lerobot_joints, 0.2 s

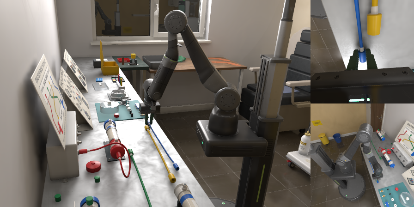R joints 12 45 113 -28 20 91, 433 -172 16, 4 -17 -98, 97 23 0, 16. Torso joints 506. Base. Camera 491 1222 663, -6 -93 -36, -100 6 3
{"j1.pos": 11.6, "j2.pos": 44.5, "j3.pos": 113.4, "j4.pos": -27.8, "j5.pos": 20.1, "j6.pos": 91.3, "grip.pos": 15, "t1.pos": 505.5, "forward.pos": 0.0, "left.pos": 0.0, "turn_left.pos": 0.0}

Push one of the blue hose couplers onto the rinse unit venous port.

{"j1.pos": 11.2, "j2.pos": 43.2, "j3.pos": 113.1, "j4.pos": -26.1, "j5.pos": 21.5, "j6.pos": 89.8, "grip.pos": 0, "t1.pos": 505.6, "forward.pos": 0.0, "left.pos": 0.0, "turn_left.pos": 0.0}
